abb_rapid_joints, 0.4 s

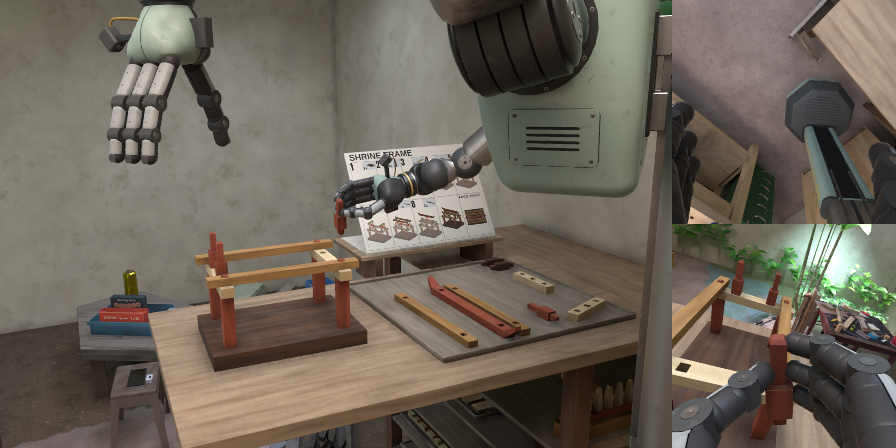R joints 58 81 -103 96 22 29 138, 567 -354 255, 68 69 -25, 72 -58 37, 6, tips 0 -16 145, 23 9 146, 0 8 147, -23 11 147. L joints -15 138 28 121 -67 41 -121, 429 315 485, 0 0 -100, 0 -100 0, 126, tips 0 76 145, 23 -74 147, 0 -74 147, -23 -74 147. Torso joints 926. Base. Camera -62 863 559, 46 -86 -24, -89 -46 -3
T_ROB_R: MoveAbsJ [57.6,80.9,-102.7,95.7,22.4,29.5,138.2], vmax, fine, tool0;
T_ROB_R: g_MoveTo 6.3;
T_ROB_R: Set_thumb [0.0,-16.2,145.0];
T_ROB_R: Set_index [23.0,9.3,146.4];
T_ROB_R: Set_middle [0.0,7.8,146.5];
T_ROB_R: Set_ring [-23.0,11.0,147.0];
T_ROB_L: MoveAbsJ [-15.0,137.6,28.4,121.1,-66.7,40.8,-121.5], vmax, fine, tool0;
T_ROB_L: g_MoveTo 126.1;
T_ROB_L: Set_thumb [0.0,75.7,144.9];
T_ROB_L: Set_index [23.0,-74.1,146.5];
T_ROB_L: Set_middle [0.0,-74.1,146.5];
T_ROB_L: Set_ring [-23.0,-74.1,146.5];
Set_torso [926.4];
Set_base [0.0,0.0,0.0];

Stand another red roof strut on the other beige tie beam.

T_ROB_R: MoveAbsJ [51.9,75.1,-99.9,94.3,31.3,27.0,155.6], vmax, fine, tool0;
T_ROB_R: g_MoveTo 0.0;
T_ROB_R: Set_thumb [0.0,7.7,133.4];
T_ROB_R: Set_index [23.0,-2.6,141.3];
T_ROB_R: Set_middle [0.0,-3.7,141.1];
T_ROB_R: Set_ring [-23.0,-2.2,141.4];
